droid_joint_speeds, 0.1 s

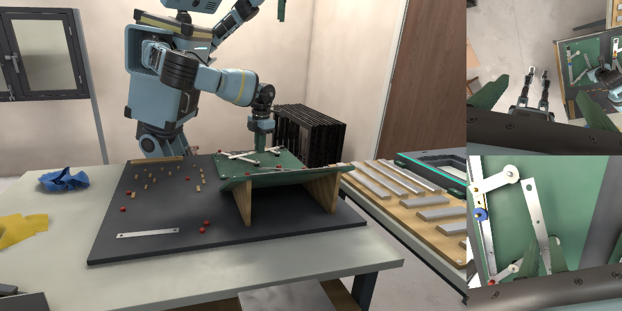R joints 96 55 -100 104 81 -74 8, 452 -295 87, -1 0 -100, 68 -74 -1, 16. L joints 142 0 -87 46 -64 115 -126, 483 16 556, 0 0 -100, 0 -100 0, 110. Torso joints 483. Base. Camera 571 -1240 445, -21 90 -38, 97 23 0

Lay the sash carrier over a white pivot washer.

[-0.09, -0.17, -0.01, -0.14, -0.09, 0.11, -0.70, 1.00, 0.01, 0.00, 0.01, 0.02, 0.01, 0.00, 0.02, 0.00, 0.000, 0.000, 0.000, 0.00]
